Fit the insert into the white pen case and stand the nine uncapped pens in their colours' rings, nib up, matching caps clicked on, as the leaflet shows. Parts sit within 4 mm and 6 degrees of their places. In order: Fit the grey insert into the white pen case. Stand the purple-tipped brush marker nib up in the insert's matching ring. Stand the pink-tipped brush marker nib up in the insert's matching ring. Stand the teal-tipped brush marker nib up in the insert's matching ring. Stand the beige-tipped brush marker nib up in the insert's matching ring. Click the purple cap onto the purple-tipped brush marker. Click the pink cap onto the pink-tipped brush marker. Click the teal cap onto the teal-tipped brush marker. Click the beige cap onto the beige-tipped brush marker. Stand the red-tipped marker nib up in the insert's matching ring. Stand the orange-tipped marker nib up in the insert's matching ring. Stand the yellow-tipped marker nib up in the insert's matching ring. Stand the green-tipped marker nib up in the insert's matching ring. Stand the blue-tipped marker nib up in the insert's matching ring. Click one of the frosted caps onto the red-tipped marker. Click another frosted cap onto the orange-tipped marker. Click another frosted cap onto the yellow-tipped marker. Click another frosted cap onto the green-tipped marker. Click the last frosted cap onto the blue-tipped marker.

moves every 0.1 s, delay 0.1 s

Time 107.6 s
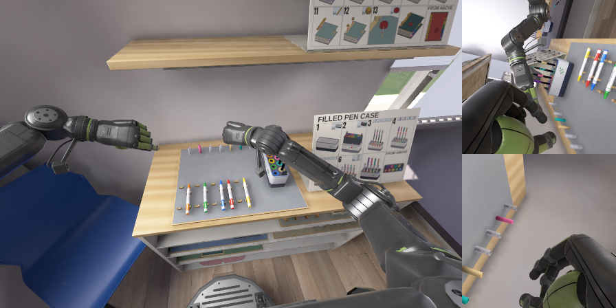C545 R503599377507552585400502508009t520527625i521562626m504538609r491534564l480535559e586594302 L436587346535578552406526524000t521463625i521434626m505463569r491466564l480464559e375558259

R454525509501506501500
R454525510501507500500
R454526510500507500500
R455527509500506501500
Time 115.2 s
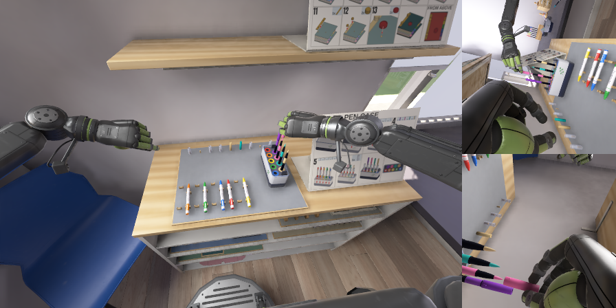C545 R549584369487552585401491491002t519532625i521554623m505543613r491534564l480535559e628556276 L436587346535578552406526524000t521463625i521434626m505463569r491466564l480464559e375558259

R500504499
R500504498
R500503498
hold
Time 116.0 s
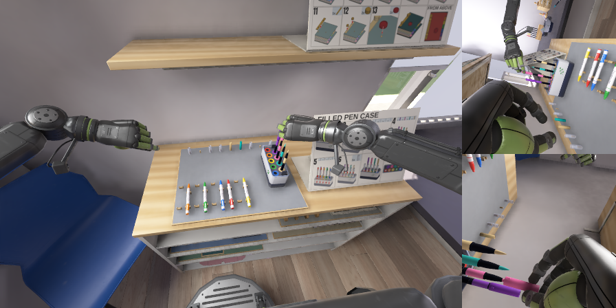C545 R549586368487552585401491491002t519532625i521554623m505543613r491534564l480535559e628556276 L436587346535578552406526524000t521463625i521434626m505463569r491466564l480464559e375558259

R500518499
R500516499
R500513499
R500511499
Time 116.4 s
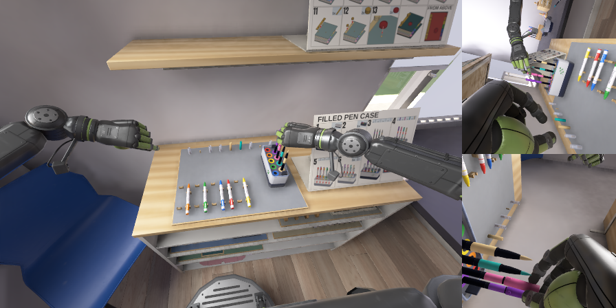C545 R549593369487551585401491490001t519532625i521554623m505542613r491534564l480535559e628558276 L436587346535578552406526524000t521463625i521434626m505463569r491466564l480464559e375558259

R501514500t501502499m500501502
R501517500t502502499
R501520500t503503500m500500502
R500522500497500500500t503505499
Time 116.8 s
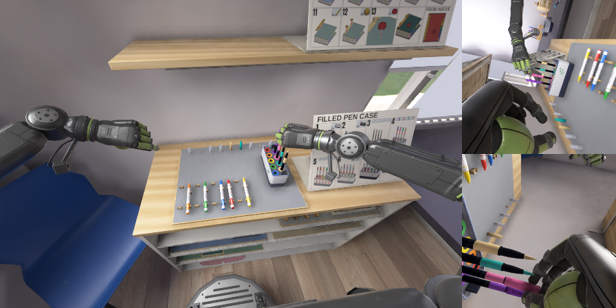C545 R549594370487549586401491490002t519530625i521553622m505541611r491534564l480535559e628559278 L436587347535578552406526524000t521463625i521434626m505463569r491466564l480464559e375558261

Rt503508499m500503504
R500520499t502512498m501506505
R500514498
R499508498
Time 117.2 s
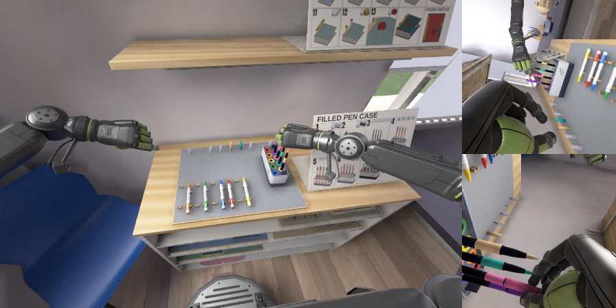C545 R549594371487548587401491491001t520529626i521551622m504539608r491534564l480535559e628560278 L436587347535578552406526524000t521463625i521434626m505463569r491466564l480464559e375558261

R499504499
R499502499t500506498m501502503
R499501498t500506497
Rt500506497m500502503
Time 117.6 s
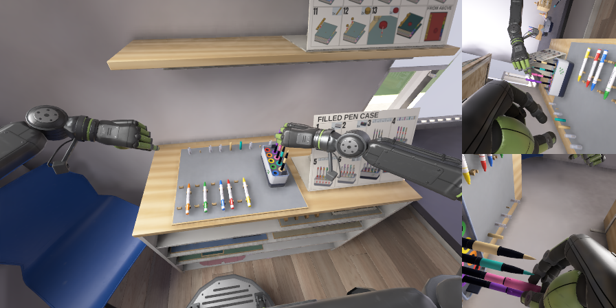C545 R549594369487551585401491491002t519530626i521553623m505541610r491534564l480535559e628559277 L436587346535578552406526524000t521463625i521434626m505463569r491466564l480464559e375558260

Rt500509496
Rt501511496
Rt503502498i500504500m499503504
R500502499t503497499i499504500
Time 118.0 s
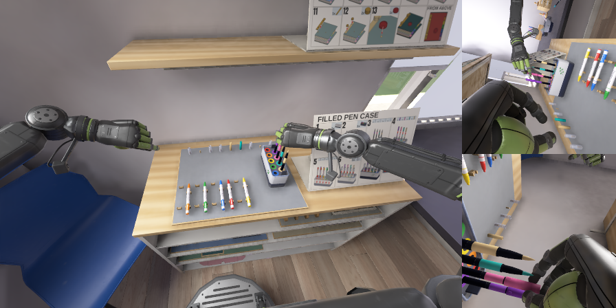C545 R549594369487551585401491491001t519532624i521554623m506541610r491534564l480535559e628559277 L436587346535578552406526524000t521463625i521434626m505463569r491466564l480464559e375558260

Rt503492500i499504500
Rt502491502i499504500m500501503
Rt500496502i500504500
Rt499501501i501504501m500500502
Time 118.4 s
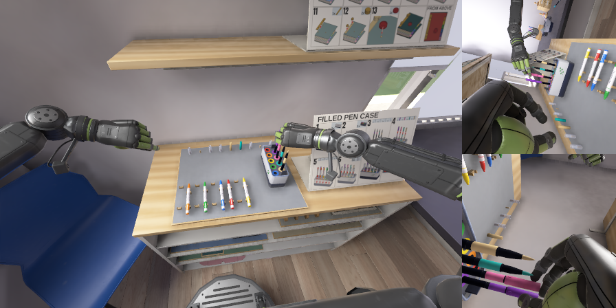C545 R549594369487551585401491491013t523524624i520560623m505543613r491534564l480535559e628559277 L436587346535578552406526524000t521463625i521434626m505463569r491466564l480464559e375558260

Ri501502501m500501501
Ri501500500m500501501
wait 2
R501492492
R501484485m500501501
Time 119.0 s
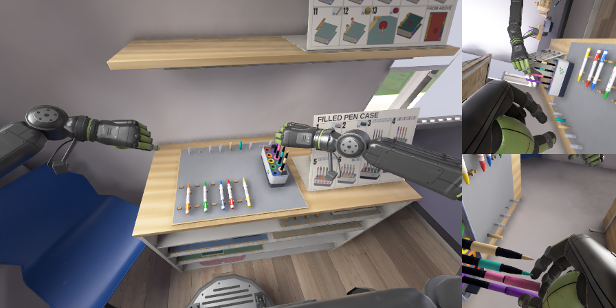C545 R549594369487551585401491491011t522526625i522562623m505542613r491534564l480535559e628559277 L436587346535578552406526524000t521463625i521434626m505463569r491466564l480464559e375558260

R498486486499503499500i500500501
R493495490499506499500i500498501
R489500493499507500500t499501500i499497500
R488501494500508500500i499499501
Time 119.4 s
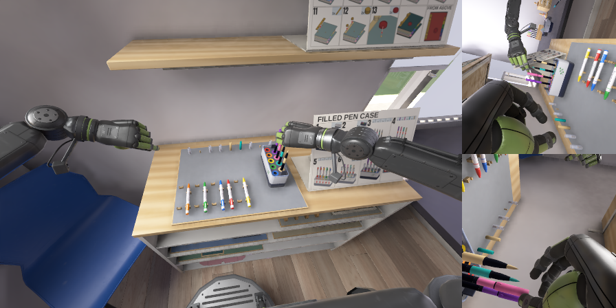C545 R548590364492552585400492495012t522526625i522562624m505543614r491534564l480535559e629557275 L436587346535578552406526524000t521463625i521434626m505463569r491466564l480464559e375558260

R485505499500512499500
R479510504500516499500
R476513507500519499500
R470517513499524499500
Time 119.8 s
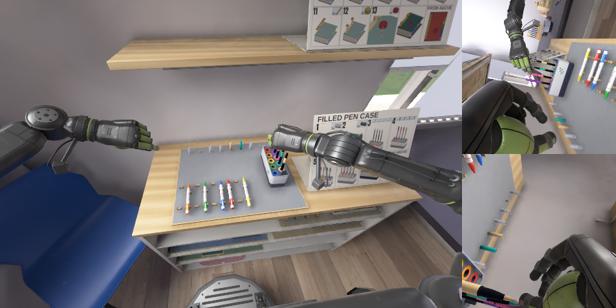C545 R542593364507553585401493512010t521527625i521561625m505543614r491534564l480535559e625565281 L436587346535578552406526524000t521463625i521434626m505463569r491466564l480464559e375558260

R463523521499529498500
R460528526499530498500
R460530529499528497500
R463530532500525497500
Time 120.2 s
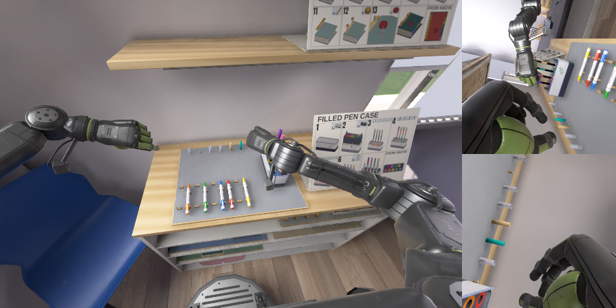C545 R529602372539554575413495549010t521527625i521561625m505543614r491534564l480535559e601586299 L436587346535578552406526524000t521463625i521434626m505463569r491466564l480464559e375558259

R466529534500523497500
R470528534499521498500
R472526533499518498500e432495517
R476523530500516498500e437488513
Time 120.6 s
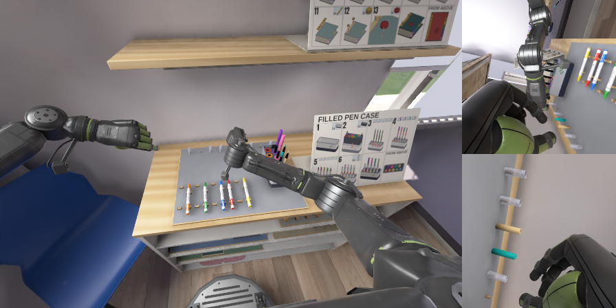C545 R515615385564553555436498576010t521527625i521561625m505543614r491534564l480535559e568594308 L436587346535578552406526524000t521463625i521434626m505463569r491466564l480464559e375558259

R482519527500513498500e442487507
R488513519500509499500e455489502
R495506510e477493501
hold
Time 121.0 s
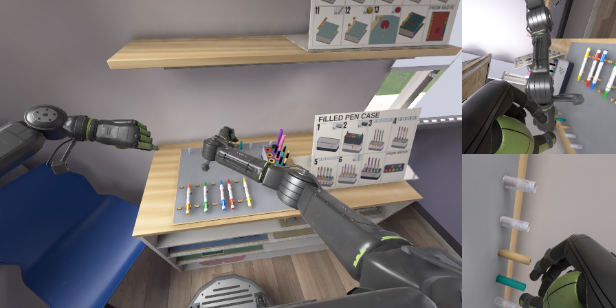C545 R507624396575552541452500588010t521527625i521561625m505543614r491534564l480535559e544590311 L437587346535578552406526524000t521463625i521434626m505463569r491466564l480464559e376558259

hold
hold
hold
hold
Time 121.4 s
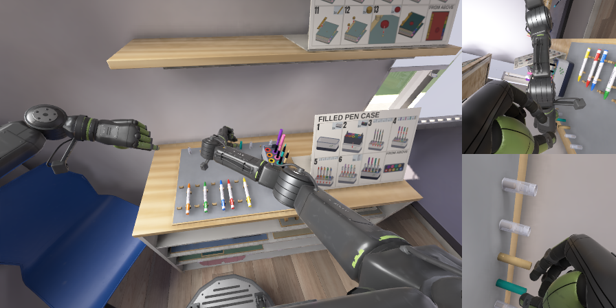C545 R507624397575552541453500588010t521527625i521561625m505543614r491534564l480535559e543589311 L437586346535578552406526524000t521463625i521434626m505463569r491466564l480464559e375558259

R502499500
hold
hold
hold
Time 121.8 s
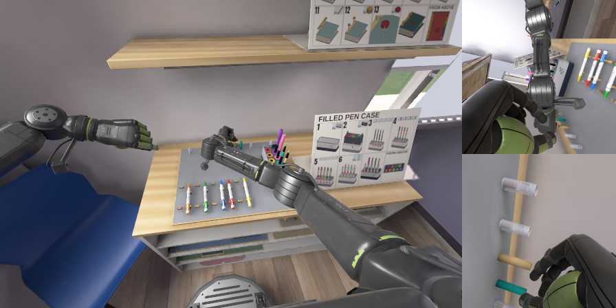C545 R507624397575551541453500588010t521527625i521561625m505543614r491534564l480535559e543589311 L437586346535578552406526524000t521463625i521434626m505463569r491466564l480464559e376558259

R509504504
R516510508
R518512509
R514509507
